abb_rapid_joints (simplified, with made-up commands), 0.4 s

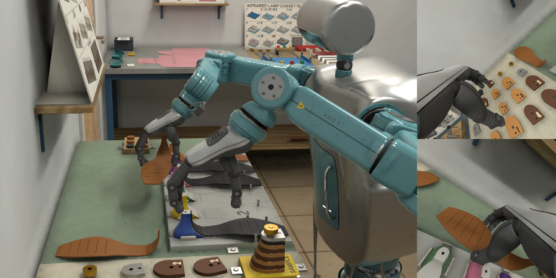R joints 111 37 -91 116 57 -82 93, 566 -103 96, 3 14 -99, 99 -15 1, 62, tips 15 6 124, 24 86 125, 6 80 125. L joints 124 82 -81 118 83 -83 37, 496 382 207, 0 0 -100, -100 -1 0, 80, tips 15 1 124, 24 -94 125, 6 -94 125. Torso joints 164. Base. Camera 597 1209 602, -12 -94 -32, -99 12 2
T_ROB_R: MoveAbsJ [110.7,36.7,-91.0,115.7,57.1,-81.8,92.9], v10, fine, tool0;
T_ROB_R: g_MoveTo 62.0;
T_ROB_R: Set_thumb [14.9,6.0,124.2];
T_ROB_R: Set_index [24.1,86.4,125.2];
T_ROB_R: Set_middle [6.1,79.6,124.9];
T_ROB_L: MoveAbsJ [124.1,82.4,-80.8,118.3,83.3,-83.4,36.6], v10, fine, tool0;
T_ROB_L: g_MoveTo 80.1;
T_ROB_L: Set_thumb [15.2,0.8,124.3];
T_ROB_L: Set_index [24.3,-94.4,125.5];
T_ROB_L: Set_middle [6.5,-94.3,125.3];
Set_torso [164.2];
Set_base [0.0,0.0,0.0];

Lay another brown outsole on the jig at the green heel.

T_ROB_R: MoveAbsJ [110.2,38.8,-87.9,123.3,65.6,-67.8,68.1], v300, fine, tool0;
T_ROB_R: g_MoveTo 46.4;
T_ROB_R: Set_thumb [15.1,12.7,124.2];
T_ROB_R: Set_index [23.9,84.6,125.3];
T_ROB_R: Set_middle [6.1,76.1,124.2];
T_ROB_L: MoveAbsJ [124.1,82.3,-80.9,118.3,83.2,-83.4,36.6], v10, fine, tool0;
T_ROB_L: g_MoveTo 80.2;
T_ROB_L: Set_thumb [15.2,1.2,124.6];
T_ROB_L: Set_index [24.3,-94.3,125.5];
T_ROB_L: Set_middle [6.4,-93.9,125.2];
Set_base [0.0,-0.1,0.0];
